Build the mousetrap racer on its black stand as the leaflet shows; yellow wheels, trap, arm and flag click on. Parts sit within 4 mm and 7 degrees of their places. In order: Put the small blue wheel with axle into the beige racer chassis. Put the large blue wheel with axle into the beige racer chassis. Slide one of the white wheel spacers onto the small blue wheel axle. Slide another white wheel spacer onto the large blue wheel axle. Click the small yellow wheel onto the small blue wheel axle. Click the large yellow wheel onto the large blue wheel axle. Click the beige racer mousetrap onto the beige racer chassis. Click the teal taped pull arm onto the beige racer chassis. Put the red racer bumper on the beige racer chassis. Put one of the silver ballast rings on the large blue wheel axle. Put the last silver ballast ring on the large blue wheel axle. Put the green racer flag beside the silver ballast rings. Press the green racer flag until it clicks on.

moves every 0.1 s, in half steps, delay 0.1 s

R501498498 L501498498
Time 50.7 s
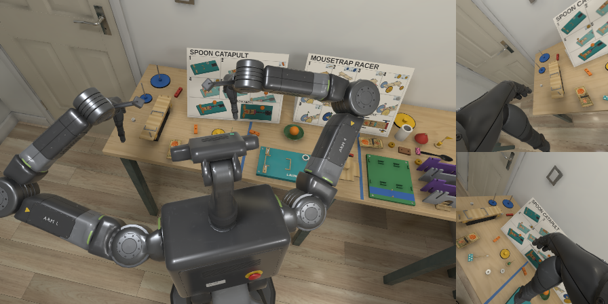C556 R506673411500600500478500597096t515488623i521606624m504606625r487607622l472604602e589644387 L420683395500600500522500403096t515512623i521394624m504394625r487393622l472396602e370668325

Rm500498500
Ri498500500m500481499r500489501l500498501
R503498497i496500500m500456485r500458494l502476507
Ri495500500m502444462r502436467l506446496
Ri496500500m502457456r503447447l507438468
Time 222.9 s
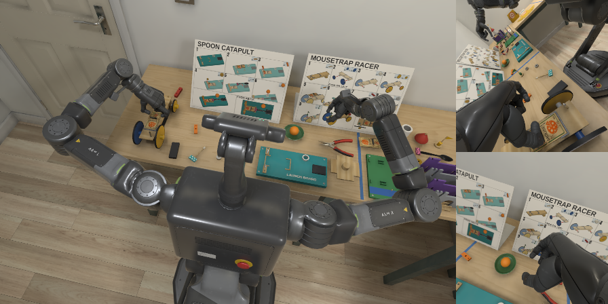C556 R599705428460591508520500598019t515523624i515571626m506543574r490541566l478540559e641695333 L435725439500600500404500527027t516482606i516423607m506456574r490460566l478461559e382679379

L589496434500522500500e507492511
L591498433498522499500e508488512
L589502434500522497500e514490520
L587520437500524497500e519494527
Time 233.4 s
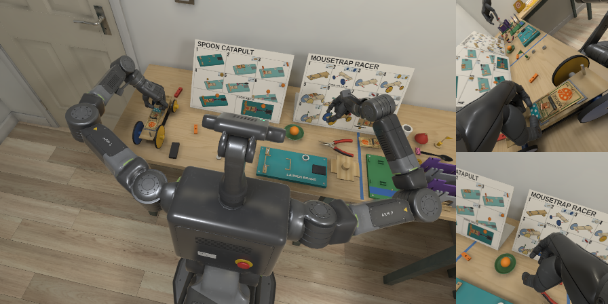C556 R599705428460591508520500598019t515523624i515571626m506543574r490541566l478540559e641695333 L430736459501600500402500519009t517471606i518438608m506456574r490460566l479461559e392680393

Lt500496500i500505500
Lt500496500i500505500
Lt500496500i500505500
Lt500496500i501505500
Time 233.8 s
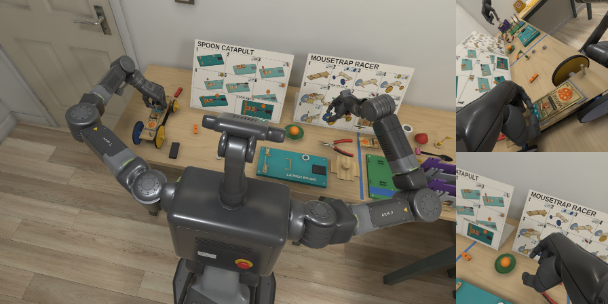C556 R599705428460591508520500598019t515523624i515571626m506543574r490541566l478540559e641695333 L430736459501600500402500519003t517467606i518444608m507456574r490460566l479461559e392680393

hold
Lt500497500
Lt500497500
L498500499t500497500
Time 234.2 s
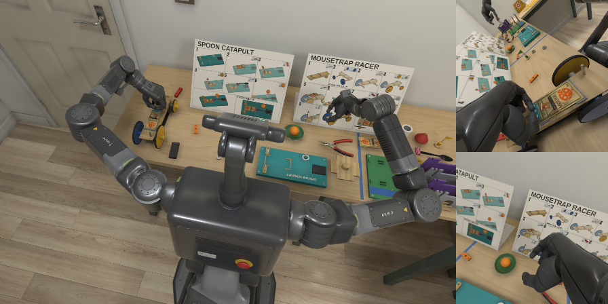C556 R599705428460591508520500598019t515523624i515571626m506543574r490541566l478540559e641695333 L430736459501600500402500519000t517464607i519448608m507456574r490460566l479461559e392680393

L498506499t500496500
L500510497t500495500
L501510498t500498499i500503499
L498512499t501496497i501505497m500500498r500500498l500500499
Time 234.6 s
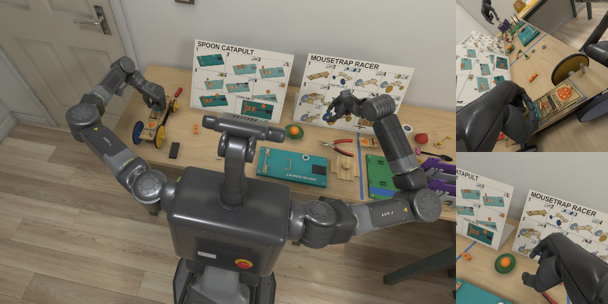C556 R599705428460591508520500598019t515523624i515571626m506543574r490541566l478540559e641695333 L429737459501600500402501519000t517460607i520448608m507456574r490460566l479461559e392681393

L498516499t501494496i501507496m500500497r500500497l500500497
L497518500t501492496i501507496m500500497l501500497
L494522500m500500497r500500497
L494524500m500500497r500500497l501499498
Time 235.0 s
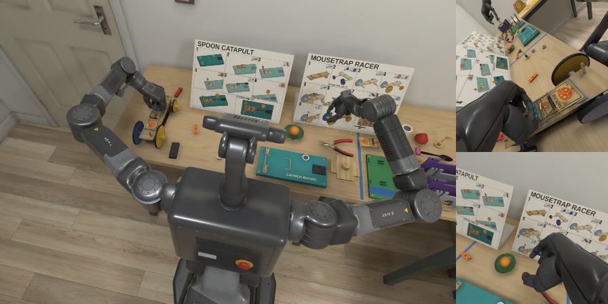C556 R599705427460591508520500598019t515523624i515571626m506543574r490541566l478540559e641695333 L430738459501600500402501519000t517460605i520450606m507456571r490460563l479461557e392681393

L494528500t501493497m500500497l500500498
Lm500500497r500500497l500500498
L493528499m500500497l500500498
Lm500500497r500499497l500499498
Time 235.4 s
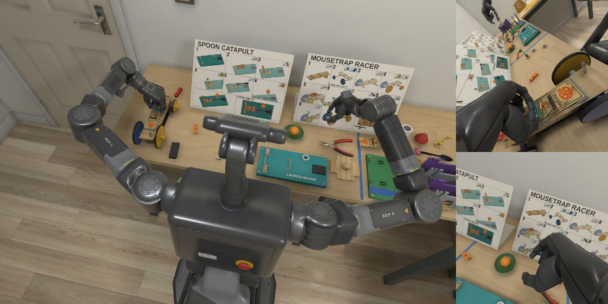C556 R599705427460591508520500598019t515523624i515571626m506543574r490541566l478540559e641695333 L430738460501600501402501519000t518460605i521450605m507456568r490460560l479460555e393682394

Lm500500497l500499498
Lm500500497l500499498
L493526499t501493498r499499499
L493514499t500497499i499503499m500500501r500500501l500500501
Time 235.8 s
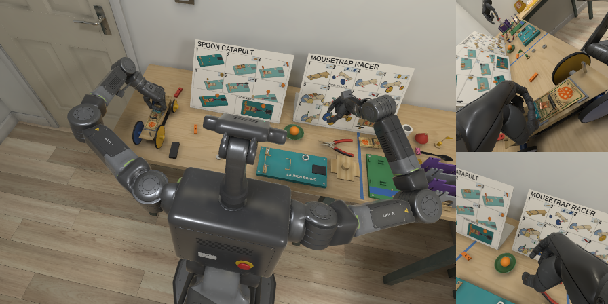C556 R599705427460591508520500598019t515523624i515571626m506543574r490541566l478540559e641695333 L430738460502600501402501519000t518460604i521450605m507456564r490459558l479459552e393682394

L493502499t500500501i499498501m500500506r500500504l500501503
L494482498t500509502i498489502m500502508r500501508l501502507
L497462500t500514503i497481502e498480496
L503438497t499519501i497478501m500500506l500501504
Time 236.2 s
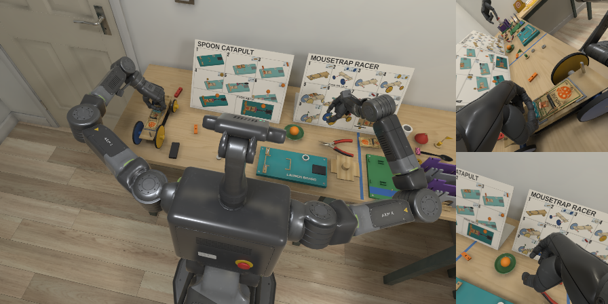C556 R599705428460591508520500598019t515523624i515571626m506543574r490541566l478540559e641695333 L429737459500600500402500519000t517461605i520447606m507457568r490459561l479460555e392681393

L504426495r500500502
L502436494t499508500i499493500l500500501
L500454497t500503500
L500476497t500501500
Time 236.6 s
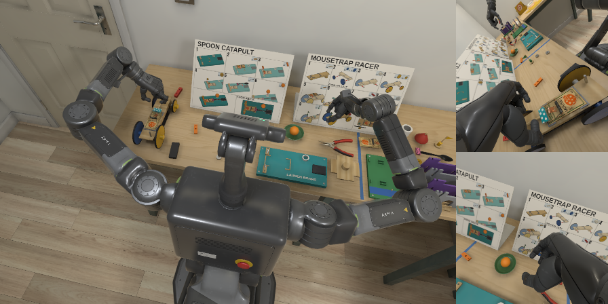C556 R599705427460591508520500598019t515523624i515571626m506543574r490541566l478540559e641695333 L429725459501600500402500519024t516480607i517425607m507457574r490460566l478461559e392677393

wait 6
L501498498
hold
hold
Lt500501501i500499502
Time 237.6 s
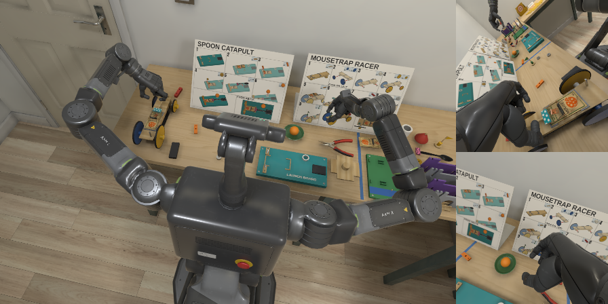C556 R599705428460591508520500598019t515523624i515571626m506543574r490541566l478540559e641695333 L430722459501600500402500519025t517480607i516425608m507457574r490460566l479461559e392676393

Lt501505508i499493510
Lt501515515i498481516
Lt500525516i499476514
Lt499525509i500481507
Li501488500
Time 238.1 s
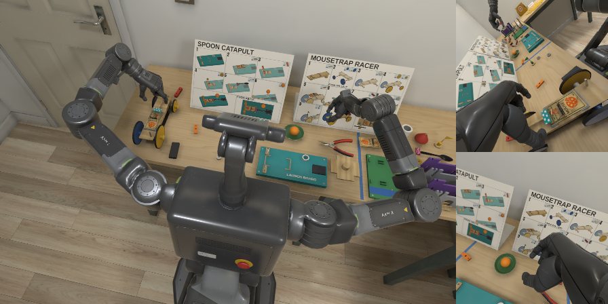C556 R599705428460591508520500598019t515523624i515571626m506543574r490541566l478540559e641695333 L430722459501600500402500519055t517500624i514402625m507457574r490460566l479461560e392676393

Lt498508499
hold
hold
hold
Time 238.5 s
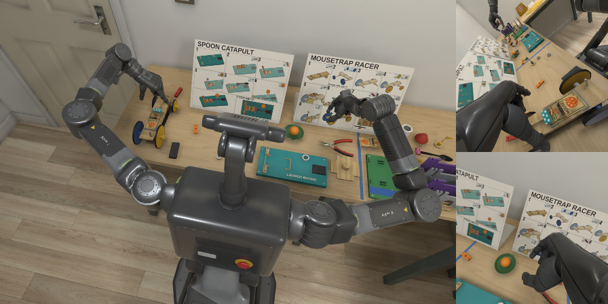C556 R599705428460591508520500598019t515523624i515571626m506543574r490541566l478540559e641695333 L430722459501600500402500519070t515512623i515397625m507457574r490460566l479461559e392676393

hold
L500484487500488500500t500496501i500502500
L501468480500478500500t500490501i500507500
L503462490500468500500t500488502i500509501
L509470511500464500500t500495502i500502501m500500499r500500499
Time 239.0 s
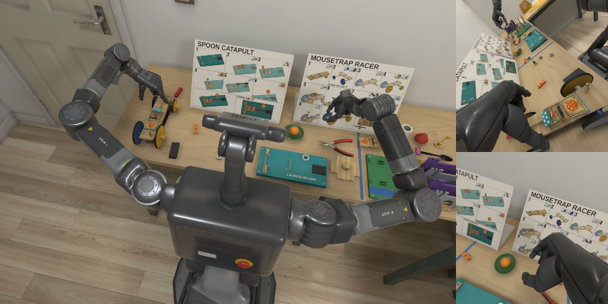C556 R599705428460591508520500598019t515523624i515571626m506543574r490541566l478540559e641695333 L430720457500600500401500512064t515508624i515401626m507457574r490460566l479461560e390676390

L516484537500460500500t500499500i500499500m499500500r499500500e505486504
L520494554500462500500t500499499i500502499r500500501
L522498561500462500500t500499499i500502499r500500501
L522498561500462500500t500498499i500502499
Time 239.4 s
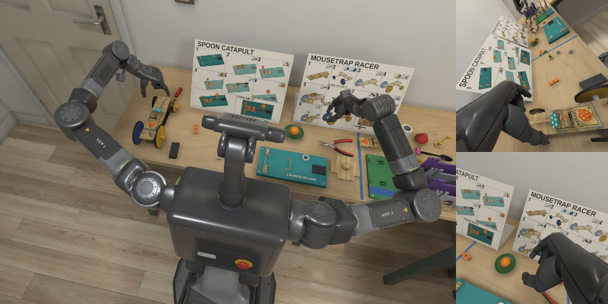C556 R599705428460591508520500598019t515523624i515571626m506543574r490541566l478540559e641695333 L432716463500600500401500487056t515501625i515405626m506457574r490460566l479461560e390673389

L519500558502462501500t500497500i500502500
L518504557502460501500t500491501i500509501m501500498r500500498l500500499
L519510555502460501500t500497500i500503500m501500500r500500499l500499500
L519514555503462500500t500501500i500499500l501500500e523496519
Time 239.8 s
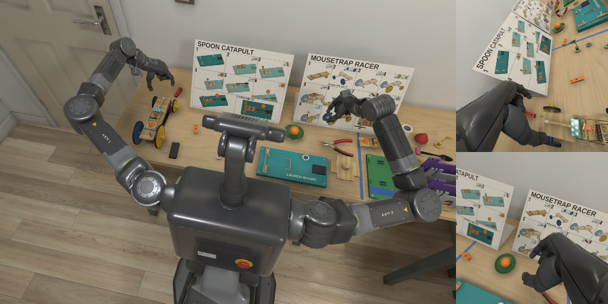C556 R599705428460591508520500598019t515523624i515571626m506543574r490541566l478540559e641695333 L436717476500600500408500461050t515498625i515409626m506457574r490460566l479461559e395673395

L517520551503462500500t500503499m500500501r500500501l500500501e523492519
L516524550500460500500t500502500
L515530547500460500500
L514536546502462501500
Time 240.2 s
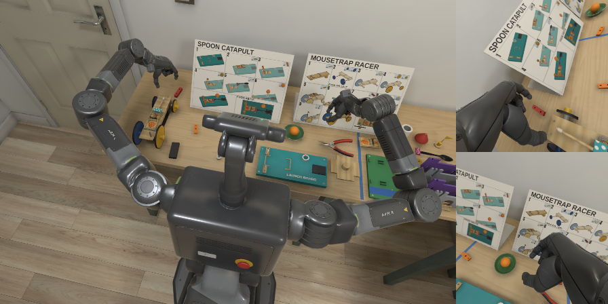C556 R599705428460591508520500598019t515523624i515571626m506543574r490541566l478540559e641695333 L439721487500600500422500438050t515498624i515409626m506457574r490460566l479461560e400671399

L512540544503462500500
L514542543502462501500
L511546543500460500500
L512544542500462500500
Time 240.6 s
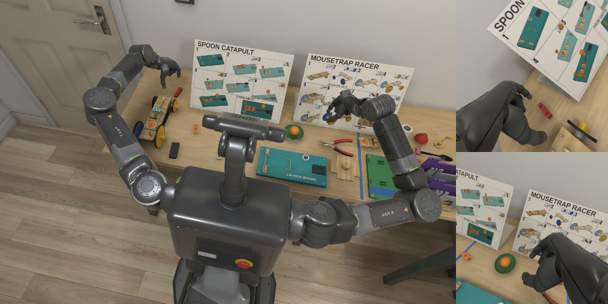C556 R599705428460591508520500598019t515523624i515571626m506543574r490541566l478540559e641695333 L442729496500600500441500419050t515498625i515409626m506457574r490460566l478461560e405673403

L509540536502466501500
L510530529502474501500
L506516515503484500500
hold
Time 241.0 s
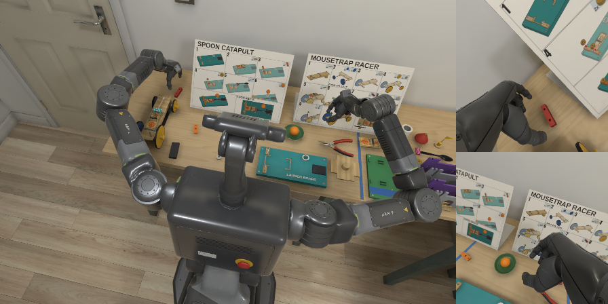C556 R599705428460591508520500598019t515523624i515571626m506543574r490541566l478540559e641695333 L444737504500600500461499408050t515498625i515409626m506457574r490460566l478461560e412675408

L498498499
hold
hold
L503518497e508502506
